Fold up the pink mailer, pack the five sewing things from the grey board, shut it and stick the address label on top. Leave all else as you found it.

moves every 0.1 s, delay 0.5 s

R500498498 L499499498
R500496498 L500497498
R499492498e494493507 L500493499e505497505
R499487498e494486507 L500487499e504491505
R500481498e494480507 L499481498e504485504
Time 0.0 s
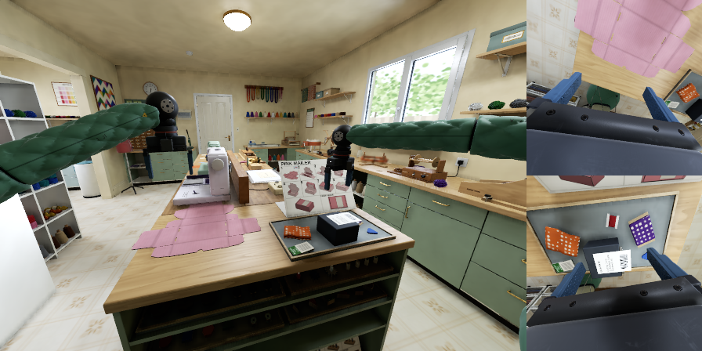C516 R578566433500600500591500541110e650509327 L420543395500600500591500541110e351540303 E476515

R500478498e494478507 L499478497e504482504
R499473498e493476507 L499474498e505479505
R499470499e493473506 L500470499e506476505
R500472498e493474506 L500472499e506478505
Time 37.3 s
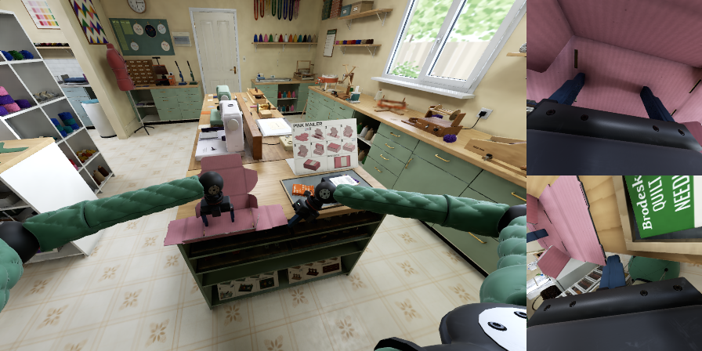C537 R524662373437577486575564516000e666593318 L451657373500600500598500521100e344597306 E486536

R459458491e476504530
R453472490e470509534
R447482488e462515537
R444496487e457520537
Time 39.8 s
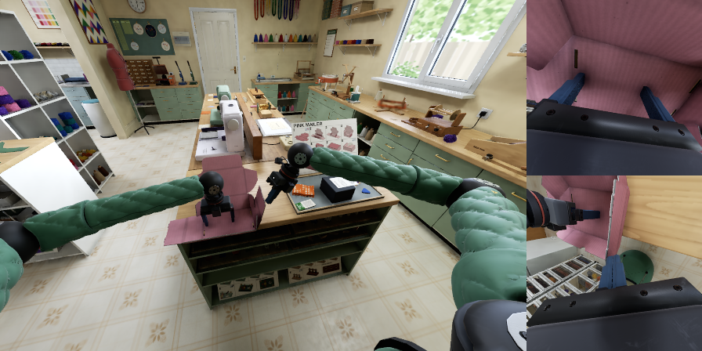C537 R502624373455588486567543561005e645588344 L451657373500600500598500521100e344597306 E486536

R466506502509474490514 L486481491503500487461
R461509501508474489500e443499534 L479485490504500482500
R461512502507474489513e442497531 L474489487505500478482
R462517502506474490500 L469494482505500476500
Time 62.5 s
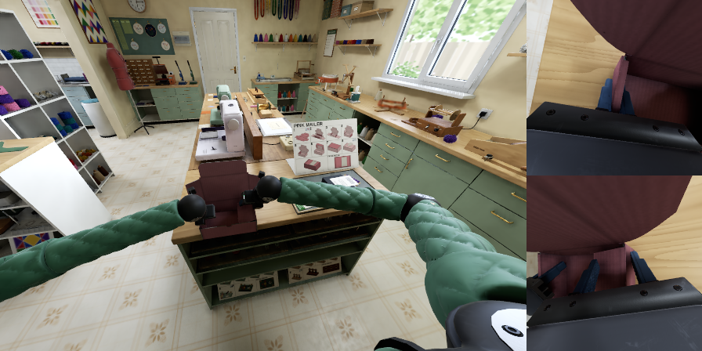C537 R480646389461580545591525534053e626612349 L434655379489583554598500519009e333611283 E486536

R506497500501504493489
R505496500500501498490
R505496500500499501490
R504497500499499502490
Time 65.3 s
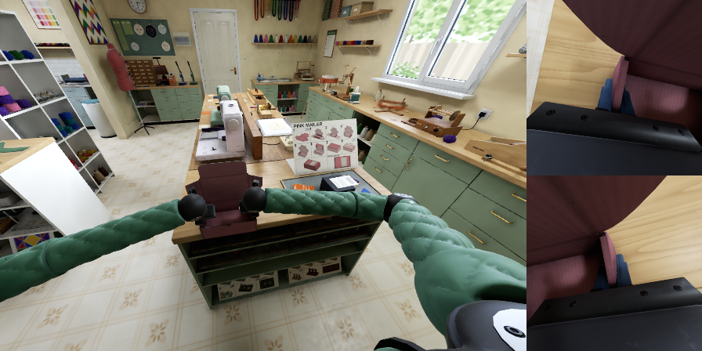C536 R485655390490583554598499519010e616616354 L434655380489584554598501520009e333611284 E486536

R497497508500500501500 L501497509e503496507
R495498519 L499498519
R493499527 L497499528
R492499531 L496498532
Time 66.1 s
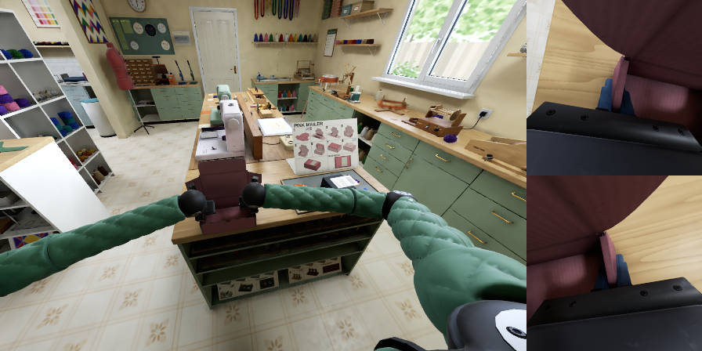C537 R484654395490584553598499519009e615614355 L433654385489584553598500520009e334609285 E486536

R497500509 L500500510501500500500e505499508
R497501504502500501500 L501501505502500500500
R498502502502500501515 L501502503502500500515
R498503501
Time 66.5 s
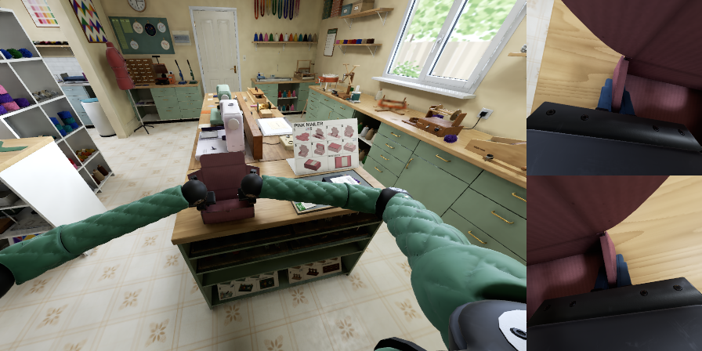C537 R482655408490584553598500519009e612613357 L430654398489584553598500519009e337609289 E486536

hold
hold
hold
hold
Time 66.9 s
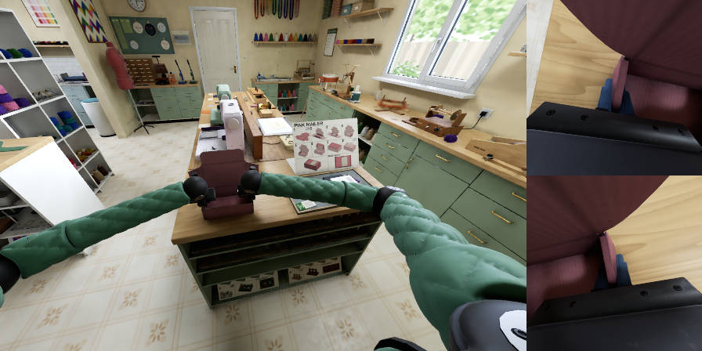C537 R481655413490584554598500519009e610612358 L429655402489584554598500520009e338607292 E486536

R501478490 L502479493
R504454479e503483506 L503457485
R506442475e505477507 L502445481502502500500
R507448477501499499500 L500449481501507500500
R510462483499497498500 L493455485500516501500
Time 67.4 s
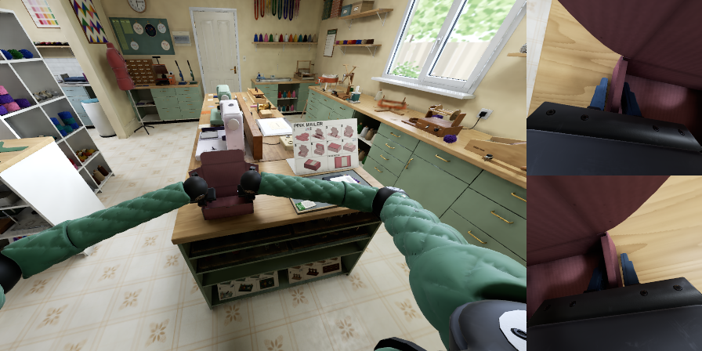C537 R480655413489584554598500519024e610613359 L429655403490584554598500519024e338608293 E486536

R514477491498494498500 L488465489499524501500
R526487498495489496500 L483468493498529500500e476473476
R538491502493484493500 L484471494498529500500e479474478
R549492505491478492500 L484470497498530500500
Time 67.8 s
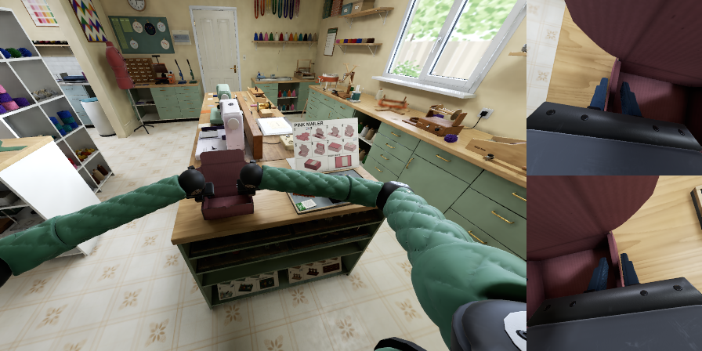C537 R482641406489583554598500519024e612607359 L431641398490583555598500518024e336603291 E486536

R556495507490475491500 L485470499498531500500
R558497511490474490500e541475478 L484471504498531500500
R556500514490475490515e531477482 L483473508499530500500
R554503518489475490500 L482475513499530500500
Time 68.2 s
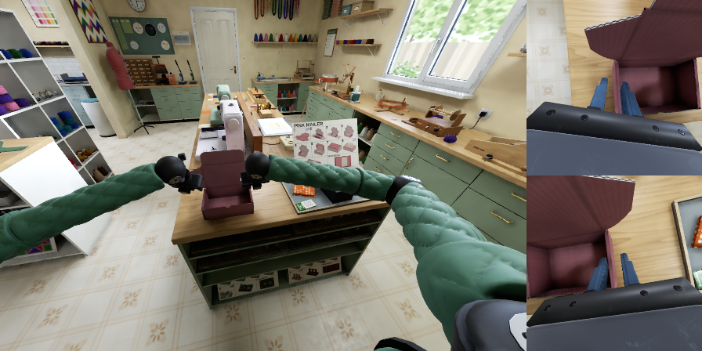C537 R488630402488585551596497528024e619600359 L426626393506584554599501488024e327592283 E486536

R552505520489475490530 L483476516498529500500
R552506522489474490500 L483475517498530500500
R551506522490475490540 L483476517499529500506
R551505523490475490540 L483475517499530500500
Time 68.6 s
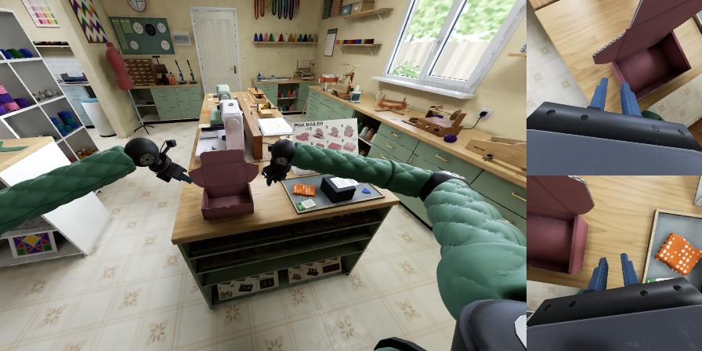C537 R510628406485593534580491559024e638590350 L419614393528585544584500446024e320583276 E486536

R548505521491476491523e497494504 L485478515499528501500
R530503513494484494500e495495506 L490484509499518500500
R510500503e494500506
hold
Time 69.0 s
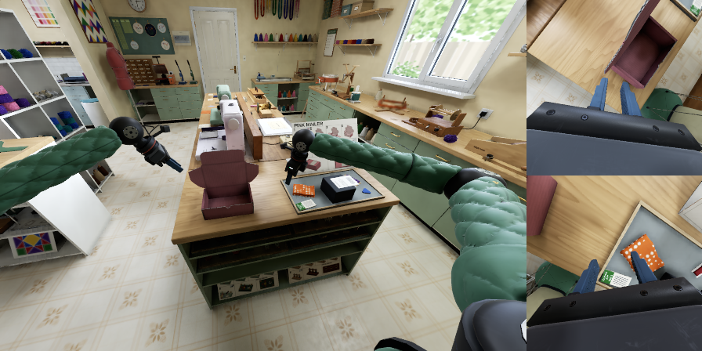C537 R535631416491599512547494588067e648582342 L411602401545586524549498413024e323578282 E486536

hold
R499498499
hold
hold
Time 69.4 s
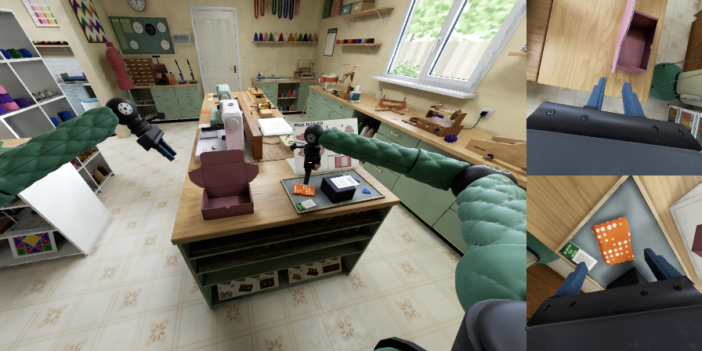C537 R551633423499600499522501598101e649580341 L406595406550586507520496402030e326576289 E486536

hold
hold
hold
hold
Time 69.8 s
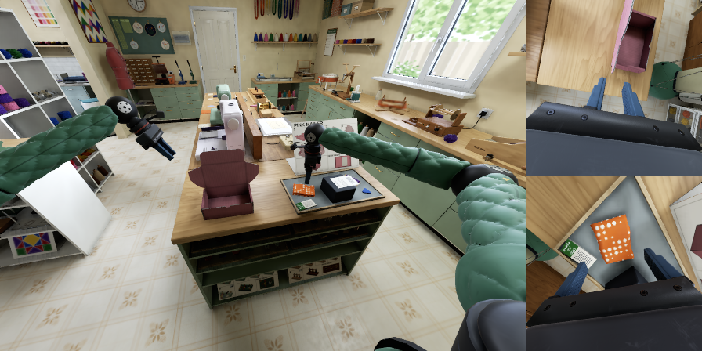C537 R551632423500600500521500598101e649579342 L406595406550586507519496402030e327576289 E486536

hold
R499497499 L498498498
hold
L498499498
R500498498 L499499498
hold
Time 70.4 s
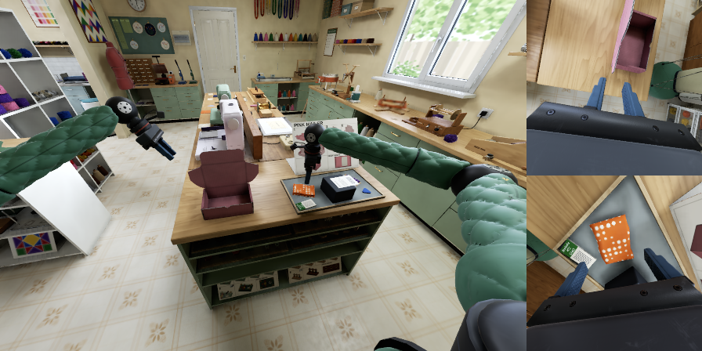C537 R551632423500600500521500598101e649579342 L406595406550586507519496402030e327576289 E486536

R499503499
R498519499
R497535499
R497543498
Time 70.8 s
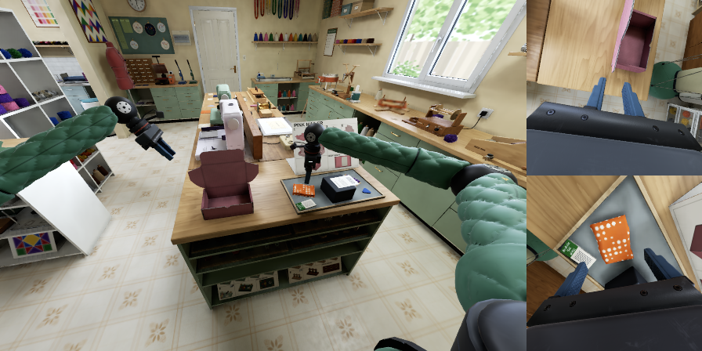C537 R551632423500600500521500598101e649579342 L405595406550586507519496402030e327576289 E486536

R498541499
R500531499
R500519499e493508504
R499508498501500500500e493504505
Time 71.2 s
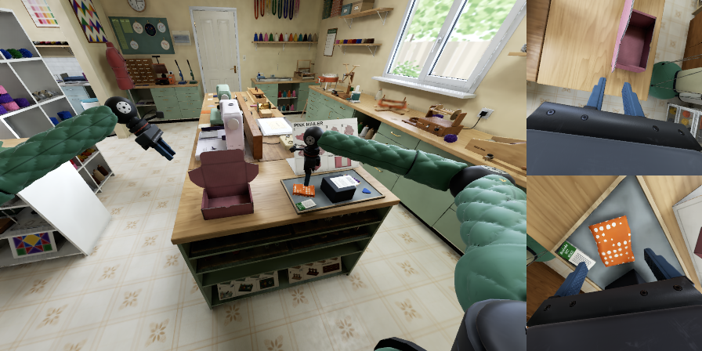C537 R551638423500600500521500598101e649581342 L405595406550586507520496402030e327576289 E486536

R499501498e494502505
hold
hold
R499498499500500500479
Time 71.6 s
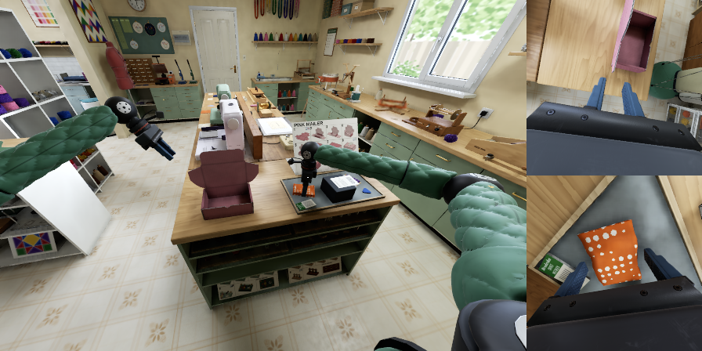C537 R550655423500600499521501598101e647587341 L405595406550586507519496402030e326576289 E486536

hold
hold
R500498499
hold
R500483499500500500494
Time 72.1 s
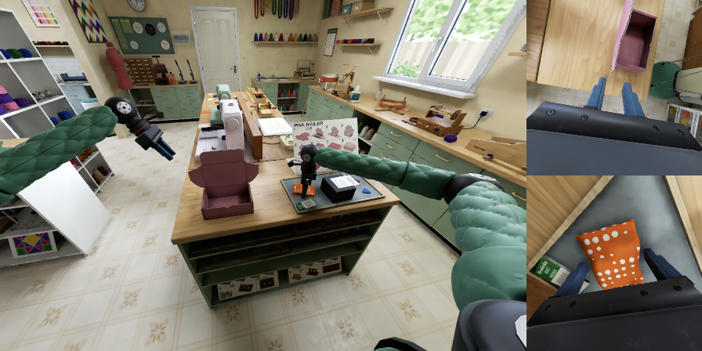C537 R550656423500600500521500598101e647587342 L405595406550586507520496402030e327576289 E486536

R499461499
R499447498
R498448498
R495460497
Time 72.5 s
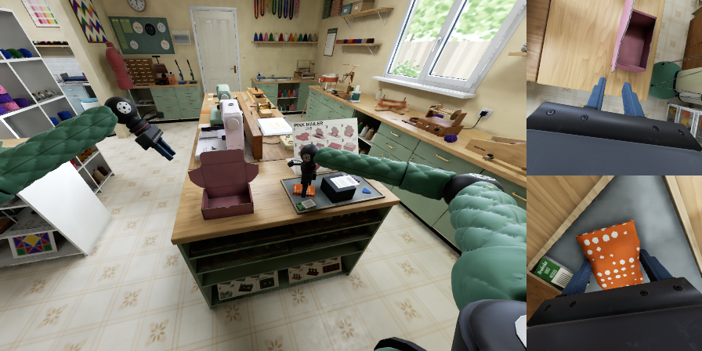C537 R550656423500600500521500598085e647587342 L405595406550586507519496402030e327576289 E486536

R491472496
R483483491e488496512
R473489486
R475493487
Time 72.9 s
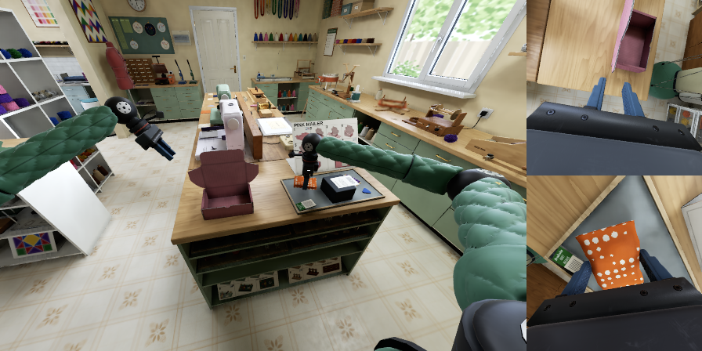C537 R550640423500600500521500598085e648583342 L405595406550586507519496402030e326576289 E486536

hold
R498498498500500500500
hold
hold
